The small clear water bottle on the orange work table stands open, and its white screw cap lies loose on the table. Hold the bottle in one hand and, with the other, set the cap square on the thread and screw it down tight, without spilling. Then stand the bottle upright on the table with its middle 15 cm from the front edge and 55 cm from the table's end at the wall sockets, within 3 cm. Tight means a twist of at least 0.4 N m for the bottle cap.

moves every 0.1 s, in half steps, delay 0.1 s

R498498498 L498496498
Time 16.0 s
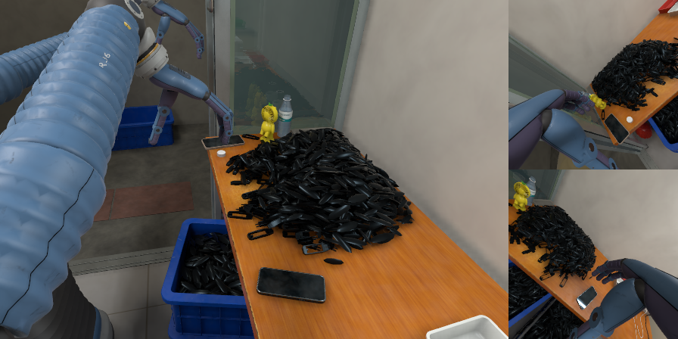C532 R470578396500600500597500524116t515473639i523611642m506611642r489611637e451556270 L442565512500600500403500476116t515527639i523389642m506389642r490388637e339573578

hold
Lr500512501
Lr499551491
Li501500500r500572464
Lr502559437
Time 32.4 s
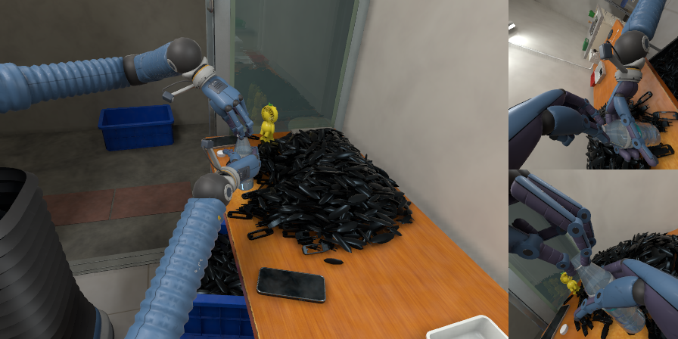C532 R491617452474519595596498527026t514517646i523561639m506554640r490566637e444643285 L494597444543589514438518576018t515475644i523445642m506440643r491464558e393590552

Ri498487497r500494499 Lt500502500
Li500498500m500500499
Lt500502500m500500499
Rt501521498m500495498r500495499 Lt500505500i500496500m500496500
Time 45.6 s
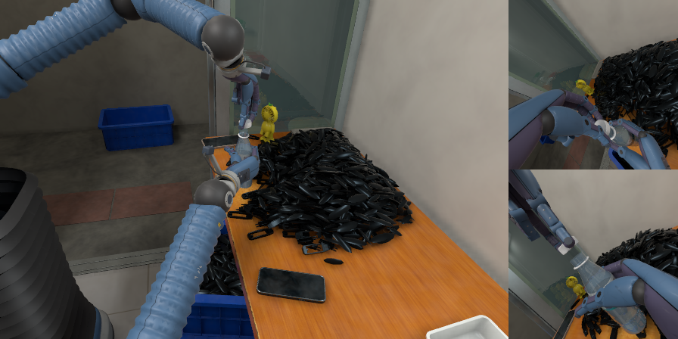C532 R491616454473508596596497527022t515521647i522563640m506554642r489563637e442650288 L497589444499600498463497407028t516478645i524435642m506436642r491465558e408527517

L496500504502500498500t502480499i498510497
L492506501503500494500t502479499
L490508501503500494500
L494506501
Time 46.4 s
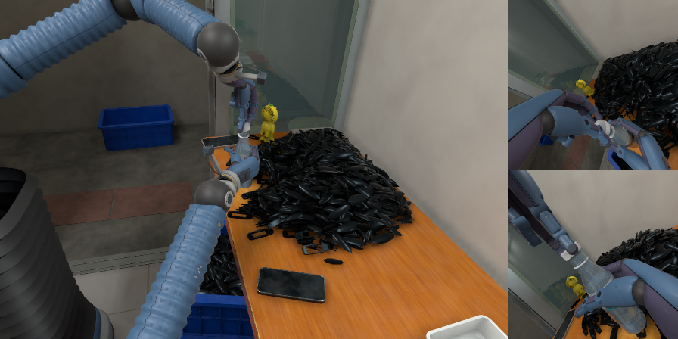C532 R491616454473508596596497527022t515521647i522563640m506554642r489563637e442650288 L496591445502600500463500407027t516478645i524435642m506436642r491465558e408528518

L496500502
L496500502
L496500502
L494500503
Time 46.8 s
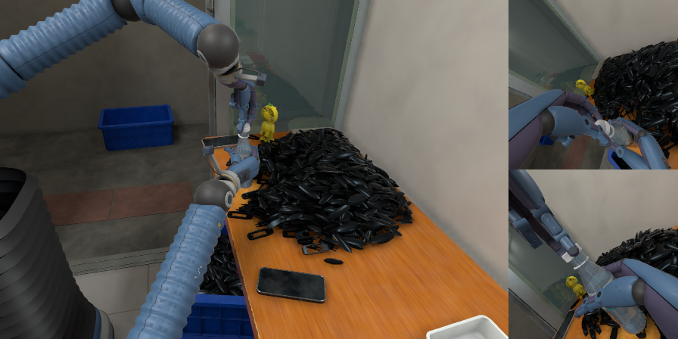C532 R491616454473508596596497527022t515521647i522563640m506554642r489563637e442650288 L496592445502600500463500407027t516478645i524435642m506436642r491465558e408528518

L496502504
L498500504
L502500504
L504500502
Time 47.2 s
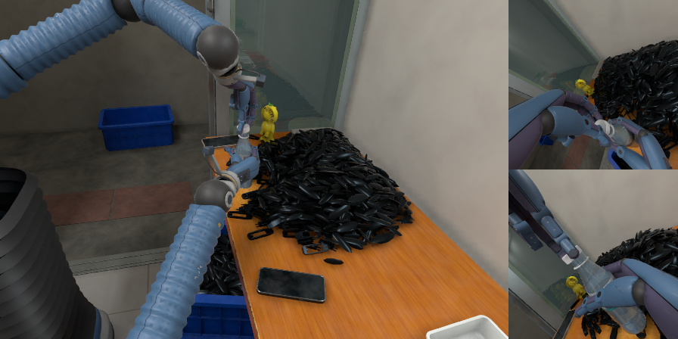C532 R491616454473508596596497527022t515521647i522563640m506554642r489563637e442650288 L496593445502600499463500407028t516478645i524435642m506436642r491465558e408529519

L502500498
L500500496
L498498496
L496498496
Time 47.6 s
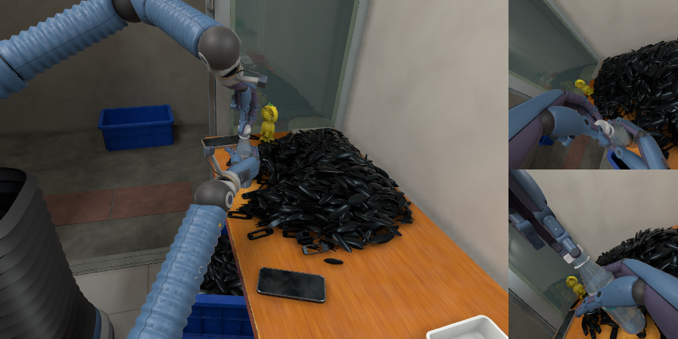C532 R491616454473508596596498527022t515521647i522563640m506554642r489563637e442650288 L497593445501600499463500407028t516478645i524435642m506436642r491465558e408529518

L492500497
L492500499
L494498503
L493498505
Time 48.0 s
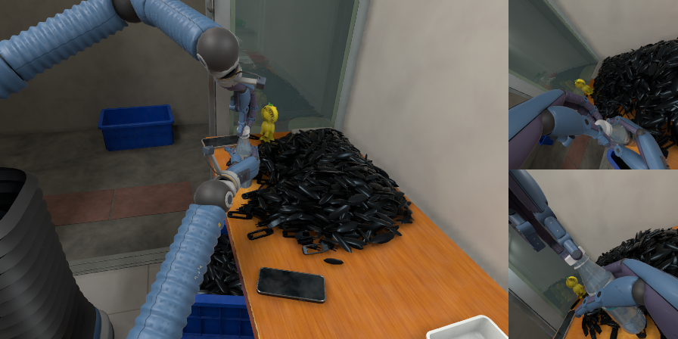C532 R491616454473508596596497527022t515521647i522563640m506554642r489563637e442650288 L496594444501600500463500407027t516478645i524435642m506436642r491465558e408529518

L495500506
L500500502
L502500500
hold
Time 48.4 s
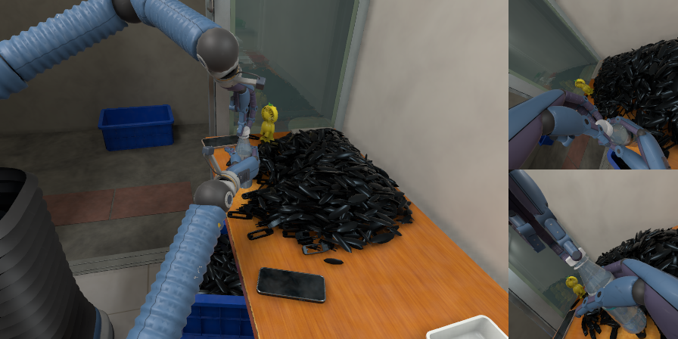C532 R491616454473508596596497527022t514521647i522563640m506554642r489563637e441650288 L496594445501600499463500407027t516477645i524435642m506436642r491465558e408529519

hold
hold
L498498502500512498500
L498498504500534498500
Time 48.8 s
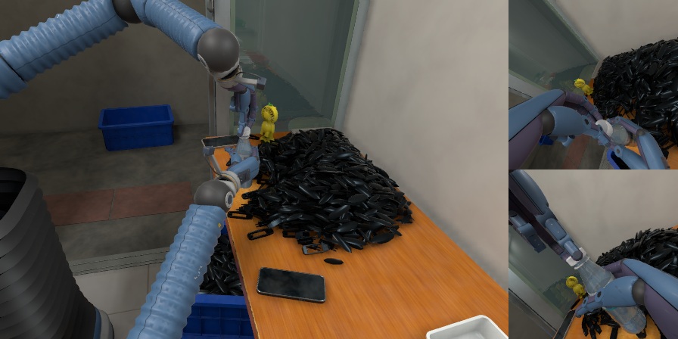C532 R491616454473508596596497527022t514522647i522563640m506554642r489563637e442650288 L496594445501600499463500407027t516477645i524435642m506437642r491465558e408530518

L496498504502556500500
R496494502 L495498506502572500500
L496498504500582498500
L498500504500584498500
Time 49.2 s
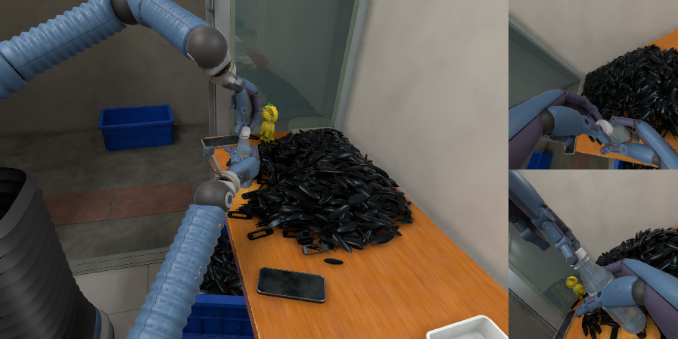C532 R491616454473508596596497527022t514522647i522563640m506554642r489563637e442650288 L496594445501600500427500431027t516478645i524435642m506437642r491465558e404532526

L497498506500584498500
L498498504500584498500
Rm499495498r501495499 L498498504500584498500
L500500504500584498500
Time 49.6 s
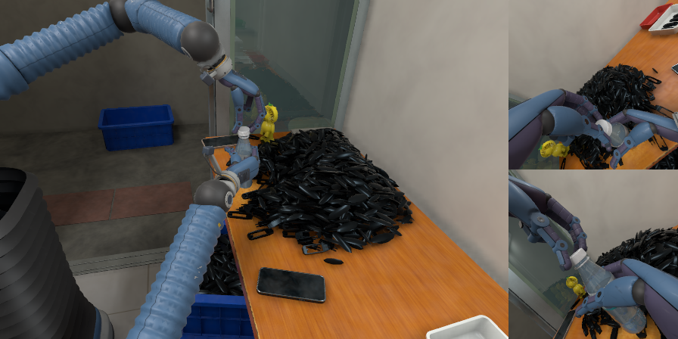C532 R491616454473508596596497527022t514522647i522563640m506554642r489563637e442650288 L496594446501600500401501485027t516478645i524435642m506437642r491465558e396540539

L500500502498584498500
L500498502498584498500
L502498502500584498500
L502498500500584498500
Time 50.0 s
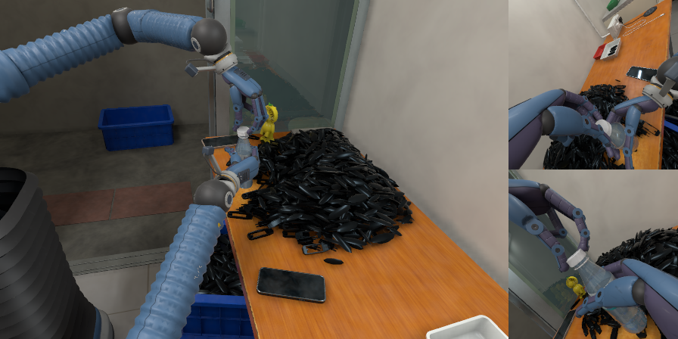C532 R491616454473508596596497527022t513522647i522563640m505554642r490563638e441650288 L496594447501600500410501544027t516478645i524434642m506437642r491465558e392551548

L502498498498582500500
L502500498498582500500t500480499i498511497
Rt503520499m500496499 L502500498500584500500
L502498496500584500500
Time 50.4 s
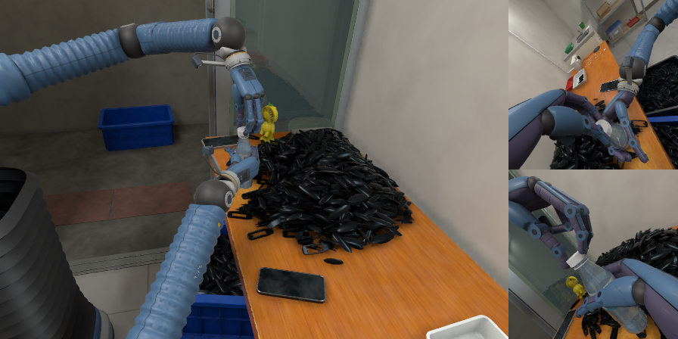C532 R491616454473508596596497527021t514522647i522563640m505554642r490563637e441650288 L497594447501600500450500587027t516478645i524434642m506437642r491465558e396563548

R498494500500500498500 L500498496500584500500
L500498496500584500500
L500500496500584500500
L501498494500584500500
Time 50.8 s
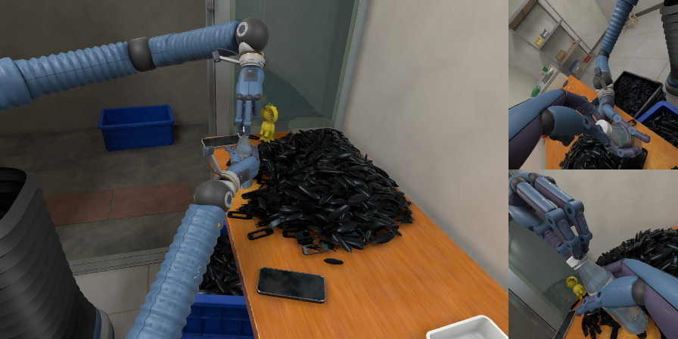C532 R491616454474508596596497527020t515523647i522563640m505554642r490563637e441651288 L498594447502600500509500600027t515478644i524435642m506437642r491465558e405572540

L501498494500586500500
L499498494502586502500
L499498494502584502500
L499498494502584500500
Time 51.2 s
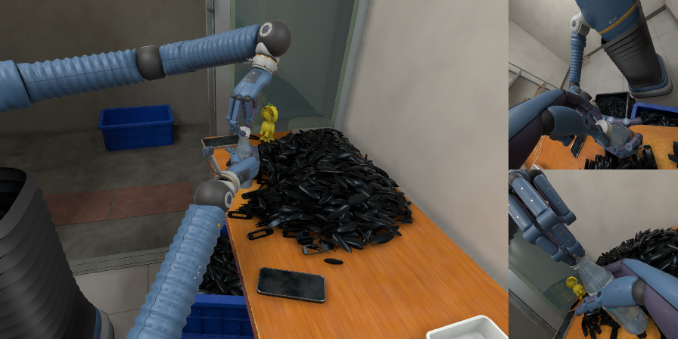C532 R491616454474508596596497527020t515523647i522563640m505554642r490562637e441651288 L498595446502600500564499577027t515478644i524435642m506437642r491465558e416576526

L497498494502580500500
L497498494502574502500
L496494498502566502500
L494496499502556500500
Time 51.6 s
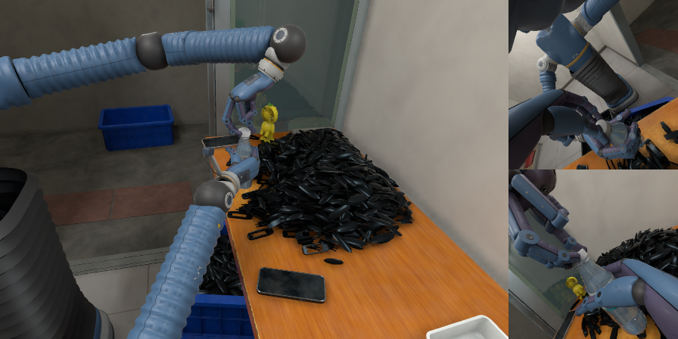C532 R491616454474508596596497527020t515523647i522563640m505554642r490562637e441651288 L499595445502600499593498537027t515478644i524435642m506437642r491465558e421563516

L496498502500540500500
R498496502
hold
hold
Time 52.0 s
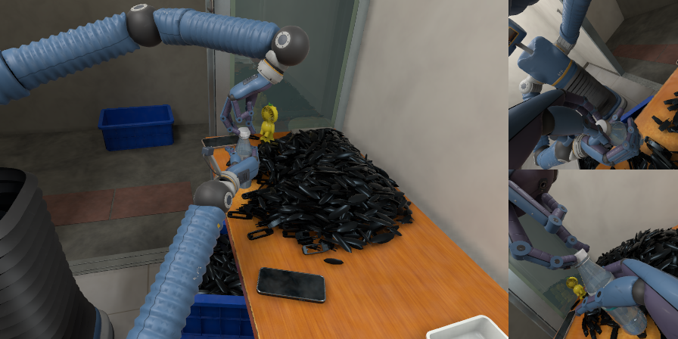C532 R491616454474508596596497527020t515523647i522563640m505554642r490562637e441651288 L498595445502600499600498508027t515478644i524435642m506437642r491465558e420544510

L496496502
Lt501490500i499506498m500505498e502480484
Lt500499500i500500501m500501500
Lt500501500i500499500m500499500
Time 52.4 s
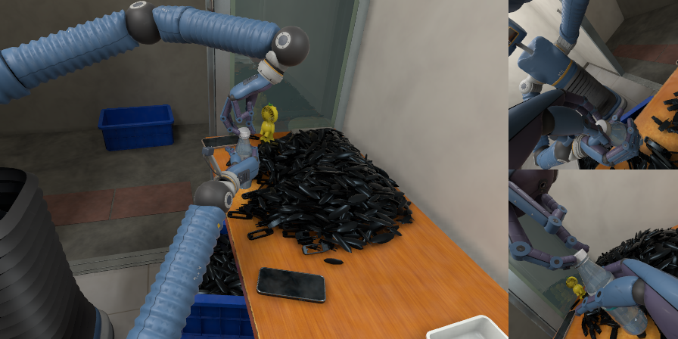C532 R491616454474508596596497527020t515523647i522563640m505554642r490562637e441651288 L498595445502600499600498508027t515478644i524434642m506437642r491465558e419542509

hold
Lt500501500i500499499m500499499
Lt500501500
Rt500519498r500495499 Lt500505500i500495500m500495500r500500501
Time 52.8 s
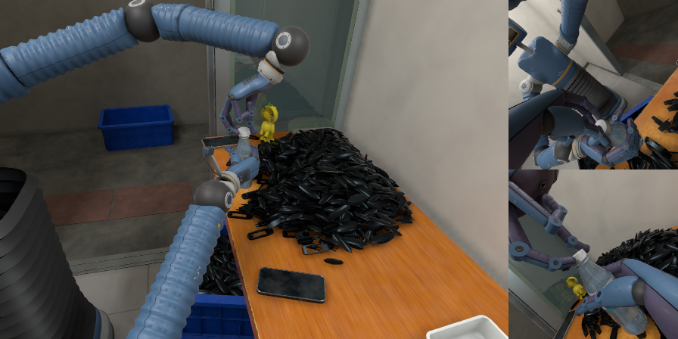C532 R491616454474508596596497527020t515523647i522563640m505554642r490562637e441651288 L498595445502600499600498508032t515480644i524432642m506434642r491465558e419540509

Lt500511500i500493500m500491500r500502506
Lt499514499i500492500m500490500r500502506
Lt499508499m500495500r500502507
Li500499500r500502506
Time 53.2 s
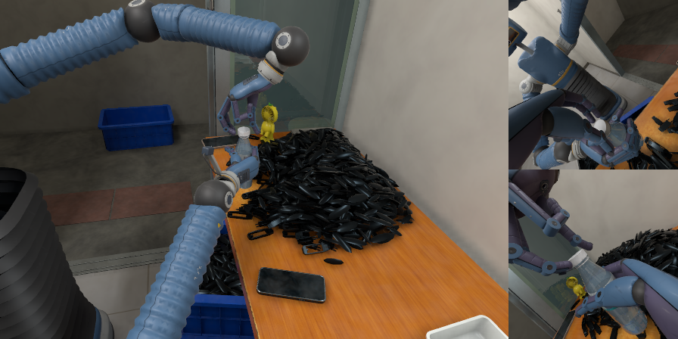C532 R491616454473508596596497527021t514522647i522563640m505554642r490562638e441651288 L498595445502600499600498508053t515492644i524424642m506425642r491467563e419541509

Lt500499500i500501500r500502506
L498496502500478500500
L498496502500440500500i500501500e490508523
L498498504498410500500
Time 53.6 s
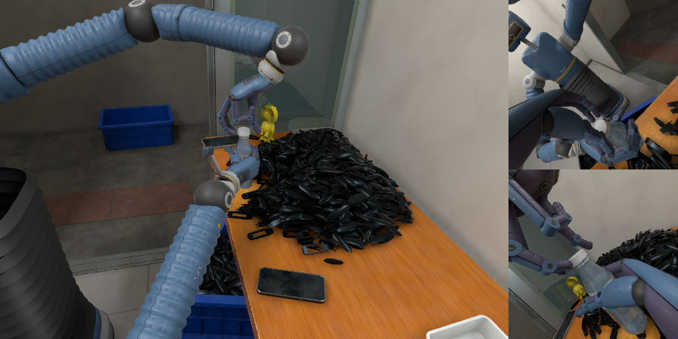C532 R491616454473508596596497527021t514522647i522563640m505554642r490562638e441650288 L498595445502600500598498520053t515493644i524424642m506425642r491469570e419541509

L496496504498400500500e468500555
L496494502496398500500e461518570
L496492500496398500500e459548582
L498500502496398500500e454540580
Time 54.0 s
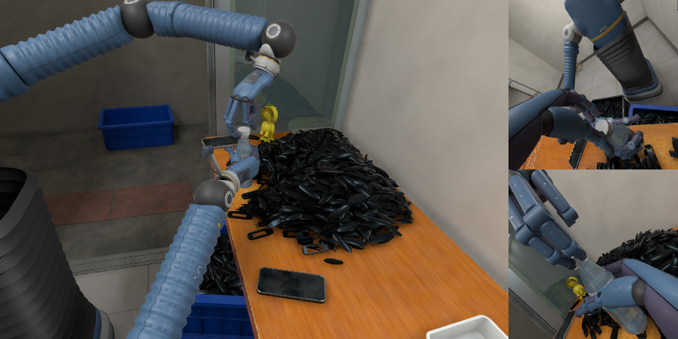C532 R491615454473508596596496527021t514522647i522563640m505554642r490562638e441650288 L498594445502600501561498579053t515493644i524425642m506425642r491469570e411541522

L498496502496398500500e445496565
L496494500496398500500e441464550
L496492498496398498500
L496496498496402498500e440428520
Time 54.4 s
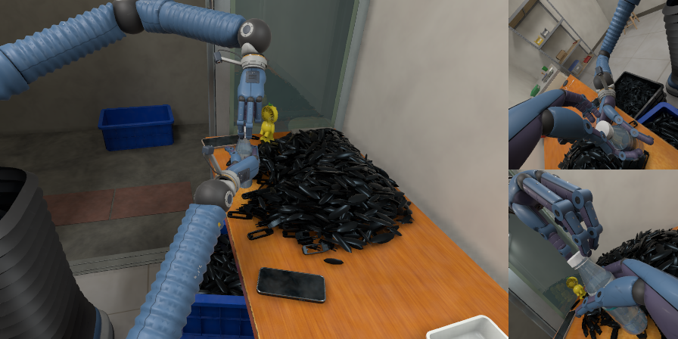C532 R491615454473508596596496527021t514522647i522563640m505554642r490562638e441650288 L498595445501600500491500600053t515493644i524425642m506425642r491469570e400540536

L498496500498408498500
L496494500498420498500e456400475
L490494501502454496500
L486496503504484496500
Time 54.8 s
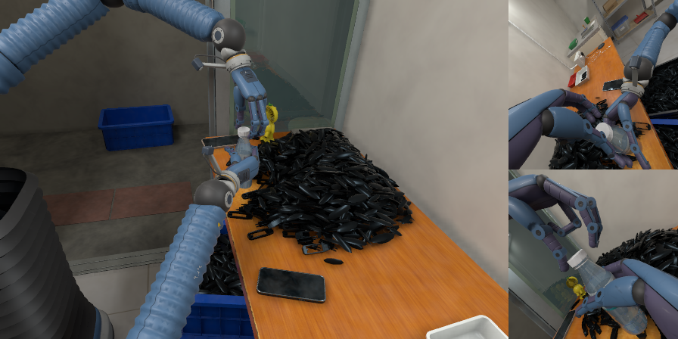C532 R491616454473508596596497527021t514522647i522563640m505554642r490562638e441651288 L498595445501600500435501576053t515493644i524425642m506425642r491469570e388521537

L492500503504498498500
L498498502
hold
hold
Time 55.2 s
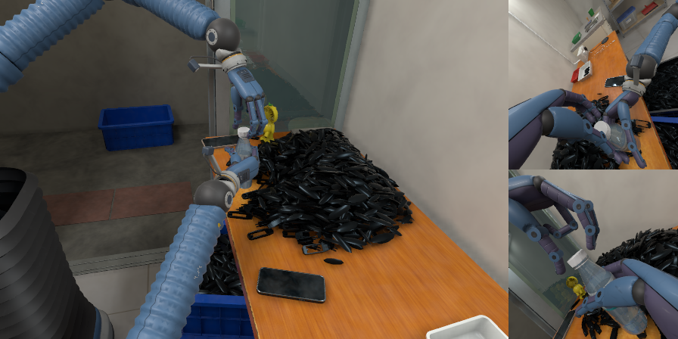C532 R491616454473508596596497527021t514522647i522563640m505554642r490562638e441651288 L497595446502600502433500574053t515493644i524425642m506425642r491469570e385516535

L496496500
R498496500
L498498498
hold
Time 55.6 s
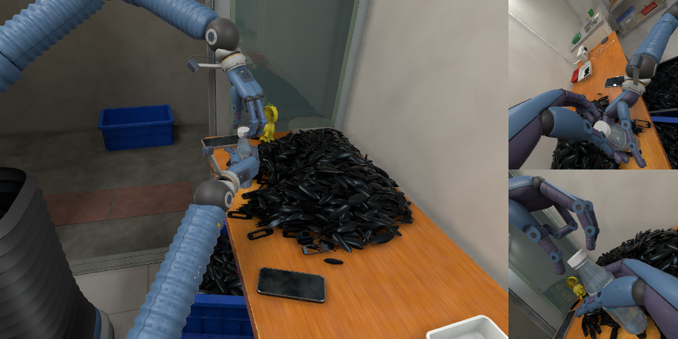C532 R491616454473508596596497527021t514522647i522563640m505554642r490562638e441650288 L497595446502600502433500575053t515493644i524425642m506425642r491469570e385516535

Rt502520498m501497499r499495498
hold
L496496500
Lt500499500i500501500m500501500
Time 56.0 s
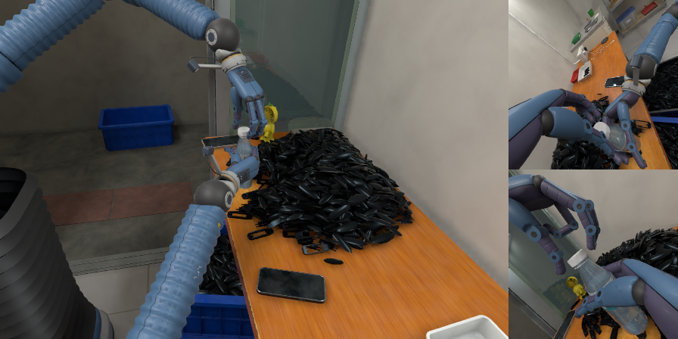C532 R491616454473508596596497527023t515521646i522563640m506554642r489562637e441651288 L497595446502600502433500575053t515493644i524425642m506425642r491469570e385516535

Lt500496501i500505500m500504500
Lt500495501i500506500m500505500
Lt500495500i500506500m500505500
Li500506500m500505500
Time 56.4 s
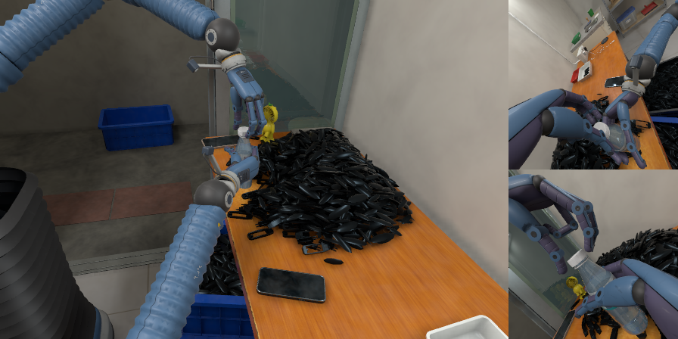C532 R491616454473508596596497527023t515521646i522563640m506554642r489562637e441651288 L497595446502600502433500575044t515489645i524430642m506429642r491469570e385516535

Lt500496500i500506500m500505500
Lt500495500i500506500m500505500
Lt500495500i500506500m500505500
Lt500499500i500506500m500505500
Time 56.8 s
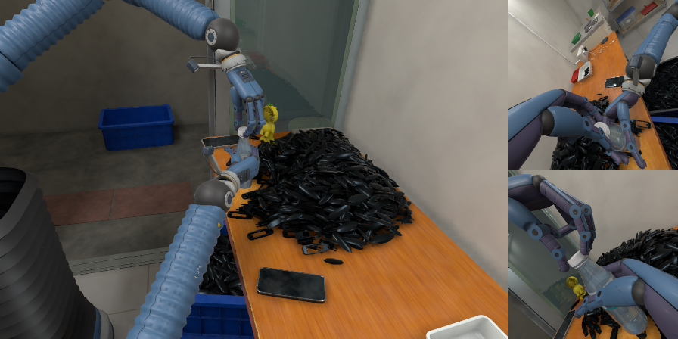C532 R491616454473508596596497527023t515521646i522563640m506554642r489562637e441651288 L497595446502600502433500575032t515483644i524438643m506435642r491469570e385516535

Lt500487500i499507497m500506497r500500499
Lt502463498i497516493m500515492r500499497
Rr500497499 Lt504441490i495524489m499523488r500500496
Lt504440488i495524488m499525487r500500496
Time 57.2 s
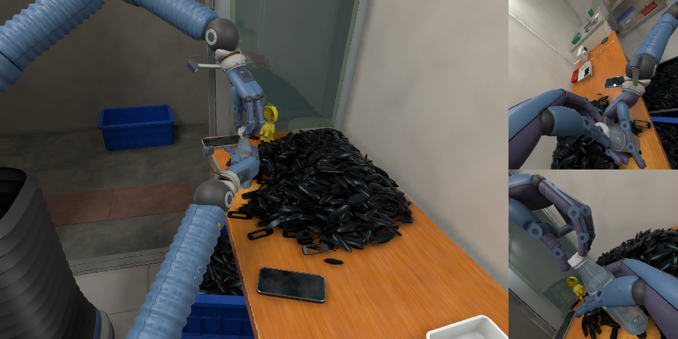C532 R491616454473508596596497527022t515521646i522564640m506554642r489562637e441651288 L497595446502600502433500575026t515480645i524441642m506437642r491468568e385516535

Lt504445489i496523489r500499496
Lt505443488i496525488m501527486r500499496
Li496525488m501528485r500499497
Lr500499497
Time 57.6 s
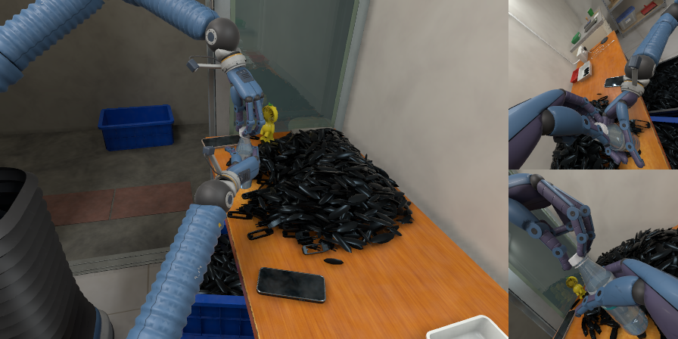C532 R491616454473508596596497527022t515522646i522564641m506554642r489562637e442650288 L496595446502600502433499575023t514476645i523441642m507435643r491468563e385516535

Lr500499497
L500496498498508500500
L500496500500518500500m497530484r500499498
L500498502500526500500
